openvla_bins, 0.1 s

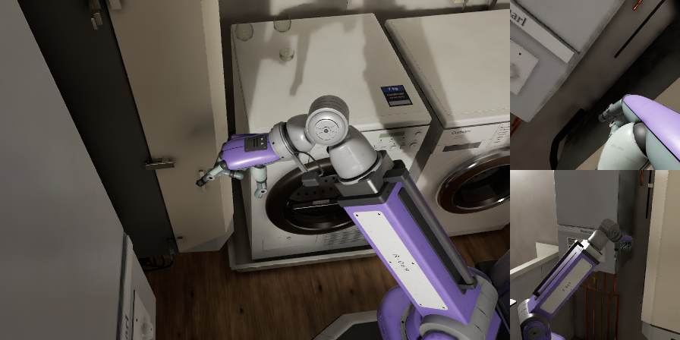R -47 33 815, -30 61 73, -95 -18 -24, 65, tips 15 -10 122, 16 104 118, 7 36 87, -9 31 78, -19 32 71. Camera 1850, 0 -62 -78

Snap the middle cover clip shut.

128 128 128 128 128 128 179 128 128 128 128 128 128 128 128 128 128 128 128 128 128 128
